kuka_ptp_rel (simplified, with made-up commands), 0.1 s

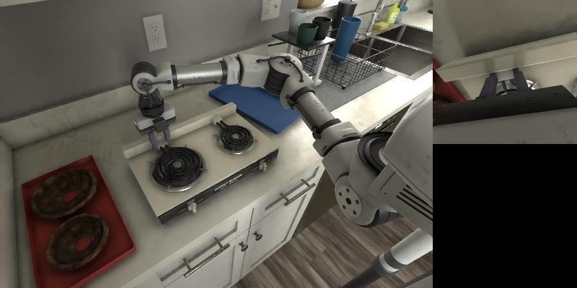R joints 19 104 -89 88 -76 92 -111, 741 237 80, -1 0 -100, 0 -100 0, 33. Torso joints 680. Base. Camera 201 393 585, 59 -41 -69, -57 -82 -1

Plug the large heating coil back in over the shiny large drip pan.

PTP_REL {A1 0.26, A2 0.14, A3 0.17, A4 0.65, A5 0.11, A6 -0.06, A7 0.54}
GRIP(46.1)
SET_base({forward 0.5, left 0.1, turn_left -0.01})
